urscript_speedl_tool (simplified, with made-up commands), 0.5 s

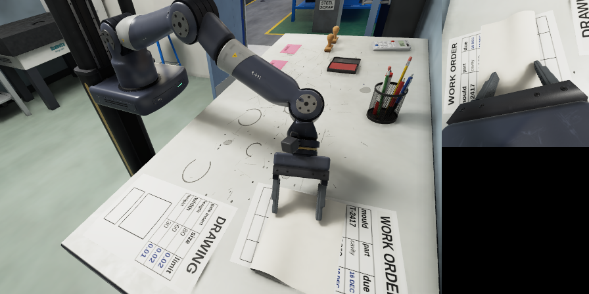R 107 463 316, -18 74 -65, -96 0 27, 79. Camera 480, -8 64 76, 99 12 0

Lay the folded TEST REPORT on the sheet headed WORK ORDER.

speedl(in_tool([-0.002, 0.008, -0.003, 0.04, 0.00, -0.05]), a=5)
rq_move(102)
